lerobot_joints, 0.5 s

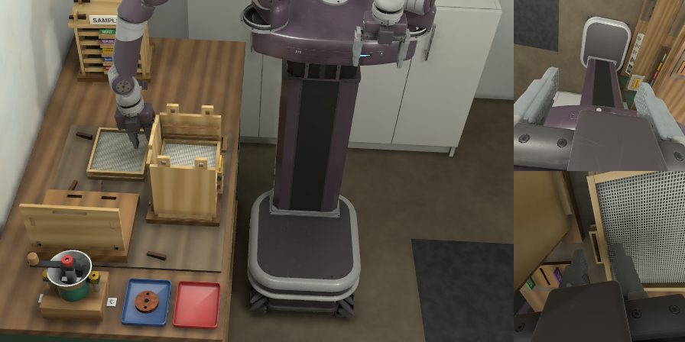R joints 62 60 19 87 13 23 -74, 252 -505 79, 1 17 -98, 0 -99 -17, 34. L joints -25 -15 21 125 0 50 25, 273 86 413, 0 0 -100, 0 -100 0, 94. Torso joints 905. Base. Camera 1657 -195 1457, -69 0 -72, -3 100 3
{"right_j1.pos": 61.7, "right_j2.pos": 59.9, "right_j3.pos": 19.2, "right_j4.pos": 86.6, "right_j5.pos": 12.8, "right_j6.pos": 23.4, "right_j7.pos": -74.0, "right_grip.pos": 36, "left_j1.pos": -25.4, "left_j2.pos": -15.4, "left_j3.pos": 20.7, "left_j4.pos": 125.2, "left_j5.pos": 0.0, "left_j6.pos": 49.6, "left_j7.pos": 25.4, "left_grip.pos": 100, "t1.pos": 904.6, "forward.pos": 0.0, "left.pos": 0.0, "turn_left.pos": 0.0}

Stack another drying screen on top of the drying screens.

{"right_j1.pos": 61.2, "right_j2.pos": 67.5, "right_j3.pos": 14.6, "right_j4.pos": 86.5, "right_j5.pos": 13.9, "right_j6.pos": 20.6, "right_j7.pos": -74.6, "right_grip.pos": 36, "left_j1.pos": -25.4, "left_j2.pos": -16.1, "left_j3.pos": 21.7, "left_j4.pos": 124.6, "left_j5.pos": 0.0, "left_j6.pos": 49.8, "left_j7.pos": 25.4, "left_grip.pos": 100, "t1.pos": 904.6, "forward.pos": 0.1, "left.pos": 0.0, "turn_left.pos": 0.0}
